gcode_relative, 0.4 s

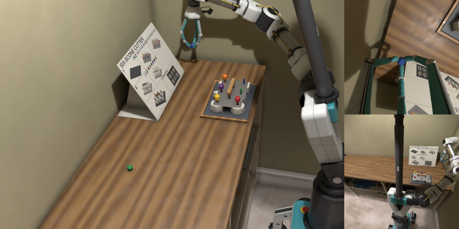R 724 -458 132, 6 7 -100, 9 99 7, 17, tips 0 -16 199, 12 7 199, -13 7 200. Base. Camera 176 1317 1074, 29 -75 -59, -95 -31 -7

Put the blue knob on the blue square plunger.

G91 G1 X-0.1 Y2.6 Z1.3 A0.0 B0.0 C0.0 S2.1
M100 (base) -9.7 85.9 -2.8
